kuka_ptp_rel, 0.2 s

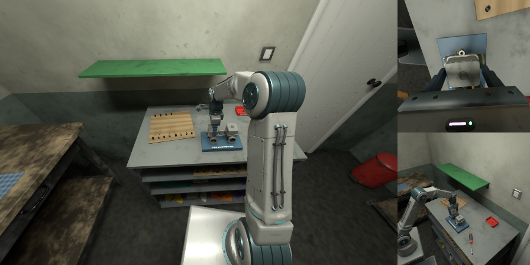R joints -9 30 10 95 -7 55 101, 566 150 127, 0 0 -100, 98 18 0, 80. Torso joints 510. Camera 3 161 672, 69 9 -72, 13 -99 0

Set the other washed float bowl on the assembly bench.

PTP_REL {A1 0.01, A2 -0.05, A3 -0.01, A4 0.22, A5 0.01, A6 -0.19, A7 -0.01}
